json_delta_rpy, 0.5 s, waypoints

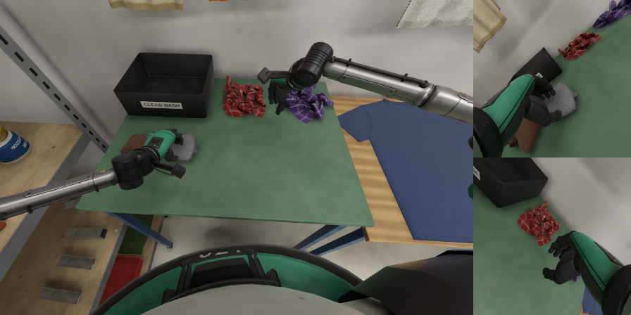R 541 -210 1014, 1 0 -100, 100 5 1, 34, tips 15 22 124, 21 72 125, 4 71 125, -12 72 121, -27 74 109. L 477 126 924, 35 -11 -93, -89 28 -37, 37, tips 15 -22 124, 21 -74 125, 4 -75 125, -13 -76 122, -28 -78 110. Base. Head -9 54. Camera 80 -11 1423, 56 -9 -83, -15 -99 0

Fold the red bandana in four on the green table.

{"right": {"position": {"x": 0.1, "y": 0.0, "z": -0.1}, "thumb": {"thumb_x": 0.1, "thumb_y": 0.0, "thumb_z": 0.0}, "index": {"index_x": 0.0, "index_y": 0.6, "index_z": 0.1}, "middle": {"middle_x": 0.0, "middle_y": -0.1, "middle_z": 0.0}, "ring": {"ring_x": 0.2, "ring_y": 0.3, "ring_z": -0.4}, "little": {"little_x": 0.1, "little_y": -0.3, "little_z": 0.3}}, "left": {"position": {"x": 5.3, "y": -2.3, "z": -36.2}, "rotation": {"roll": -0.6, "pitch": -2.9, "yaw": 0.3}, "grip": 0.44, "thumb": {"thumb_x": 0.0, "thumb_y": 3.8, "thumb_z": 0.7}, "index": {"index_x": 0.0, "index_y": -1.2, "index_z": 0.6}, "middle": {"middle_x": 0.0, "middle_y": 0.0, "middle_z": 0.1}, "ring": {"ring_x": 0.0, "ring_y": 0.2, "ring_z": 0.0}, "little": {"little_x": 0.1, "little_y": -0.2, "little_z": 0.0}}, "base": {"forward": 0.1, "left": 0.2, "turn_left": 0.0}}
